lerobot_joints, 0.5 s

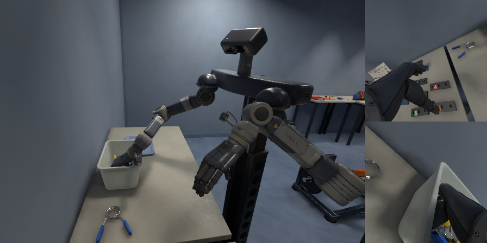R joints 37 60 -95 80 23 -73 72, 573 -197 59, -4 -11 -99, 95 -32 0, 49, tips 15 14 124, 21 77 125, 4 79 125, -13 73 122, -28 74 109. L joints 81 74 -60 126 70 -94 34, 397 299 322, 0 0 -100, -100 -1 0, 96, tips 15 12 123, 21 -106 124, 4 -106 125, -13 -107 122, -28 -104 102. Torso joints 686. Base. Camera 723 662 685, -47 -81 -35, -88 48 6
{"right_j1.pos": 36.9, "right_j2.pos": 59.8, "right_j3.pos": -95.4, "right_j4.pos": 80.0, "right_j5.pos": 22.8, "right_j6.pos": -73.0, "right_j7.pos": 72.5, "right_grip.pos": 51, "right_thumb_x.pos": 15.2, "right_thumb_y.pos": 14.4, "right_thumb_z.pos": 124.4, "right_index_x.pos": 21.2, "right_index_y.pos": 76.9, "right_index_z.pos": 125.1, "right_middle_x.pos": 3.7, "right_middle_y.pos": 78.9, "right_middle_z.pos": 125.1, "right_ring_x.pos": -12.6, "right_ring_y.pos": 72.8, "right_ring_z.pos": 122.1, "right_little_x.pos": -27.7, "right_little_y.pos": 73.8, "right_little_z.pos": 109.3, "left_j1.pos": 81.2, "left_j2.pos": 74.1, "left_j3.pos": -59.6, "left_j4.pos": 126.1, "left_j5.pos": 70.4, "left_j6.pos": -93.9, "left_j7.pos": 34.3, "left_grip.pos": 100, "left_thumb_x.pos": 15.1, "left_thumb_y.pos": 12.0, "left_thumb_z.pos": 123.1, "left_index_x.pos": 21.1, "left_index_y.pos": -105.7, "left_index_z.pos": 124.2, "left_middle_x.pos": 4.0, "left_middle_y.pos": -106.2, "left_middle_z.pos": 125.3, "left_ring_x.pos": -12.5, "left_ring_y.pos": -106.9, "left_ring_z.pos": 121.5, "left_little_x.pos": -28.1, "left_little_y.pos": -104.4, "left_little_z.pos": 102.2, "t1.pos": 686.3, "forward.pos": 0.0, "left.pos": 0.0, "turn_left.pos": 0.0}

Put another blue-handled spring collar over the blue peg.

{"right_j1.pos": 36.6, "right_j2.pos": 59.0, "right_j3.pos": -96.2, "right_j4.pos": 78.7, "right_j5.pos": 21.9, "right_j6.pos": -71.8, "right_j7.pos": 73.1, "right_grip.pos": 35, "right_thumb_x.pos": 16.2, "right_thumb_y.pos": 43.4, "right_thumb_z.pos": 118.4, "right_index_x.pos": 20.1, "right_index_y.pos": 61.9, "right_index_z.pos": 123.1, "right_middle_x.pos": 4.6, "right_middle_y.pos": 67.9, "right_middle_z.pos": 122.0, "right_ring_x.pos": -12.6, "right_ring_y.pos": 67.8, "right_ring_z.pos": 121.0, "right_little_x.pos": -27.7, "right_little_y.pos": 73.7, "right_little_z.pos": 109.3, "left_j1.pos": 81.1, "left_j2.pos": 74.2, "left_j3.pos": -59.4, "left_j4.pos": 126.1, "left_j5.pos": 70.6, "left_j6.pos": -94.0, "left_j7.pos": 34.4, "left_grip.pos": 100, "left_thumb_x.pos": 15.1, "left_thumb_y.pos": 12.0, "left_thumb_z.pos": 123.1, "left_index_x.pos": 21.1, "left_index_y.pos": -105.7, "left_index_z.pos": 124.2, "left_middle_x.pos": 4.0, "left_middle_y.pos": -106.2, "left_middle_z.pos": 125.3, "left_ring_x.pos": -12.5, "left_ring_y.pos": -106.9, "left_ring_z.pos": 121.5, "left_little_x.pos": -28.1, "left_little_y.pos": -104.4, "left_little_z.pos": 102.2, "t1.pos": 685.3, "forward.pos": -0.3, "left.pos": -0.1, "turn_left.pos": 0.0}
